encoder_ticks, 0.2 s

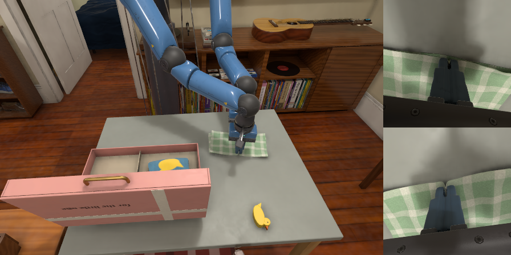R joints -17 30 54 3 -86 -121, 572 -53 14, -4 3 -100, -67 -74 0, 3. L joints -26 17 74 1 -88 -17, 506 6 15, 5 -5 -100, 67 74 0, 3. Torso joints 717. Base. Camera 941 -524 662, -61 41 -68, 58 82 -2
1853,2389,2665,2077,1071,674,3,1757,2246,2891,2063,1048,1856,3,717,0,0,2048

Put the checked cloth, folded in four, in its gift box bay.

1855,2394,2648,2079,1080,671,6,1761,2240,2895,2073,1070,1858,4,716,0,0,2048
